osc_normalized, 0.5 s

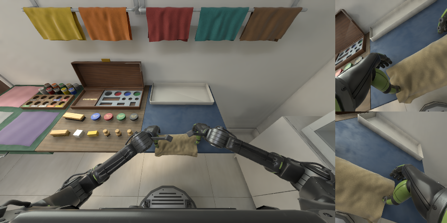R 420 -159 822, 2 14 -99, 100 -6 2, 69, tips 15 5 124, 21 88 125, 4 89 125, -13 89 122, -27 87 110. L 403 56 823, 3 -15 -99, -100 -2 -3, 76, tips 15 -1 124, 21 -92 125, 4 -92 125, -13 -93 122, -27 -93 108. Base. Head 0 49. Camera 100 -1 1405, 66 0 -75, 0 -100 0

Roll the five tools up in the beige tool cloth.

[0.000, 0.003, -0.040, 0.000, 0.000, 0.000, -0.39, 0.000, 0.006, 0.000, 0.000, -0.007, 0.000, 0.000, -0.007, 0.000, 0.000, -0.007, 0.000, 0.000, 0.000, 0.000, -0.001, 0.000, -0.038, 0.000, 0.000, 0.000, -0.55, 0.000, 0.000, 0.000, 0.000, 0.000, 0.000, 0.000, 0.000, 0.000, 0.000, 0.000, 0.000, 0.000, 0.000, 0.000, 0.000, 0.000, 0.000, 0.000, 0.000]
